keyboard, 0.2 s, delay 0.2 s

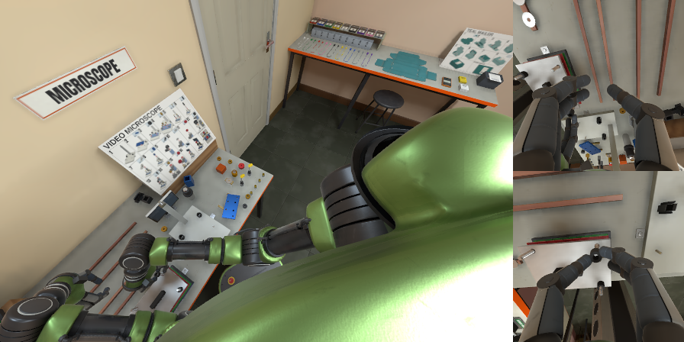R -374 759 4, -2 100 2, 51 -1 86, 16, tips 0 -18 146, 12 9 147, -12 20 146. L -524 692 -32, 0 100 0, -66 0 75, 24, tips 0 21 145, 12 -20 146, -12 -20 146. Base. Camera 879, 0 85 52, 100 0 0

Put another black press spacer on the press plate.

R> f5 x15
